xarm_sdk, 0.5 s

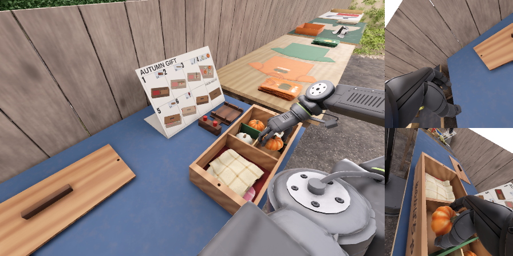R 219 -519 84, 2 3 -100, 52 86 4, 61, tips 13 4 105, 20 78 106, 5 77 105, -8 36 47, -18 35 43. L 281 457 192, 0 0 -100, -92 -40 0, 44, tips 13 -11 105, 17 -67 105, 3 -68 105, -11 -68 102, -24 -70 92. Base. Head -40 43. Camera 113 -54 504, 56 -47 -68, -64 -76 0
right.set_servo_cartesian([218.9, -518.6, 84.5, 177.8, 0.2, 148.9])
right.set_gripper_position(648)
right.move_thumb(12.8, 3.5, 104.8)
right.move_index(20.0, 77.7, 105.6)
right.move_middle(5.1, 77.3, 104.9)
right.move_ring(-8.3, 35.8, 46.6)
right.move_little(-18.0, 34.8, 43.1)
left.set_servo_cartesian([281.3, 457.2, 192.3, -180.0, 0.1, -66.7])
left.set_gripper_position(467)
left.move_thumb(12.7, -10.8, 104.5)
left.move_index(17.5, -67.4, 105.4)
left.move_middle(3.0, -68.1, 105.2)
left.move_ring(-10.7, -68.0, 102.0)
left.move_little(-23.6, -69.9, 92.1)
base.move(0.0, 0.0, 0.0)
head.move(-40.2, 42.9)

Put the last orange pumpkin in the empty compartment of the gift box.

right.set_servo_cartesian([219.3, -518.1, 76.2, 177.9, 0.2, 148.9])
right.set_gripper_position(493)
right.move_thumb(13.3, 17.1, 104.7)
right.move_index(19.1, 71.0, 106.2)
right.move_middle(5.2, 72.4, 105.1)
right.move_ring(-8.4, 35.6, 46.6)
right.move_little(-17.7, 34.8, 43.1)
left.set_servo_cartesian([281.3, 457.3, 192.3, -180.0, 0.1, -66.7])
left.set_gripper_position(470)
left.move_thumb(12.8, -10.6, 104.5)
left.move_index(17.4, -67.2, 105.4)
left.move_middle(3.0, -67.8, 105.2)
left.move_ring(-10.7, -68.1, 102.0)
left.move_little(-23.5, -69.9, 92.1)
base.move(-0.1, -0.1, 0.0)
